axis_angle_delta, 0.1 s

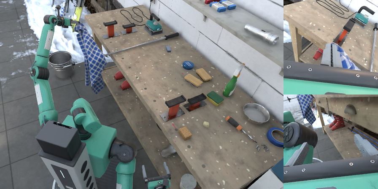R 19 -427 783, 88 46 -12, 46 -89 -1, 110. L 793 413 1081, 84 -38 -39, -35 -92 17, 2. Camera -504 -455 1891, 67 16 -73, 29 -96 5

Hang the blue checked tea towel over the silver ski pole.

right position: 0.0 0.0 0.0; rotation: 0.89 0.05 -0.46 0.1
left position: 1.2 1.2 -4.6; rotation: 0.17 0.89 -0.43 1.2; gripper: 0.0
